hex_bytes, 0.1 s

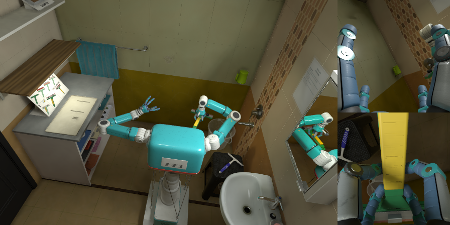R 375 1350 1388, 0 100 -2, -32 2 95, 38, tips 0 -25 121, 25 0 122, 0 26 122, -25 0 121. L -38 1217 1422, 82 -52 24, 16 -20 -97, 126, tips 0 73 123, 73 0 123, 0 -73 123, -73 0 123. Base. Camera 1541, 5 68 73, 100 -7 0

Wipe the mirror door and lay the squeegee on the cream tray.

7FA7A67EB7EA802800D1E8008008008008008008008008008008008008588A77897E88228190008008008008008008008008008008008008008E57F48B5
